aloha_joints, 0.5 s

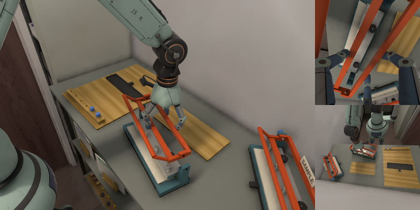R joints 18 23 109 3 42 -2, 442 -139 144, 1 0 -100, 95 -30 1, 79, tips 0 -56 147, 37 20 146, -38 22 146. Torso joints 304. Base. Camera 97 -504 614, 50 59 -63, 77 -63 3
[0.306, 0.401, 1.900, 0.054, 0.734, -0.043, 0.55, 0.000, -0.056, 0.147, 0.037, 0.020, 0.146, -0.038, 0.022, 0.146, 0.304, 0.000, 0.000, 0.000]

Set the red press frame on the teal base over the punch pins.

[0.309, 0.391, 1.915, 0.051, 0.734, -0.129, 0.45, 0.000, -0.034, 0.144, 0.026, 0.005, 0.142, -0.027, 0.006, 0.142, 0.304, 0.000, 0.000, 0.000]
